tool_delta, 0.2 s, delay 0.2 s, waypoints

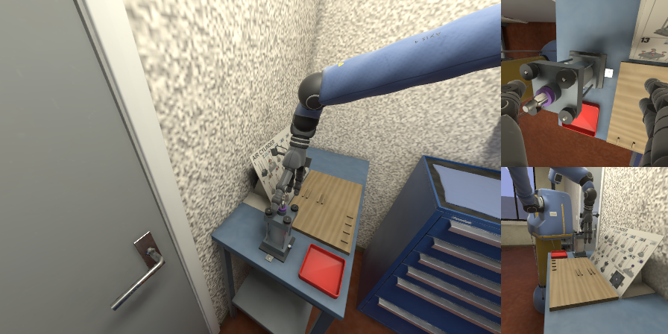R 118 430 460, -18 94 -28, 50 34 80, 152, tips 0 -92 176, 15 91 178, -15 91 178. Base. Camera 619, 0 56 83, 100 0 0

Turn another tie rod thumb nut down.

R503505510500500500500t500500500i500500500m500500500 B500500500
